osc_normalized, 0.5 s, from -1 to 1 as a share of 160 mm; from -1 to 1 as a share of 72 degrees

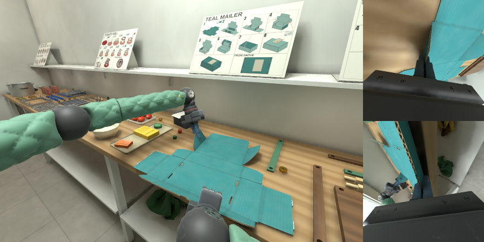R 690 -77 828, 78 24 -58, -60 2 -80, 3. L 1029 102 844, -23 -40 -89, -2 -91 42, 2. Base. Camera 364 -185 1229, 80 46 -39, 48 -88 -3

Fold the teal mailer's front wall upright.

[0.004, -0.005, -0.002, 0.000, 0.000, 0.000, 1.00, -0.028, -0.004, 0.099, 0.009, -0.084, -0.002, 1.00, 0.000, 0.000, 0.000]
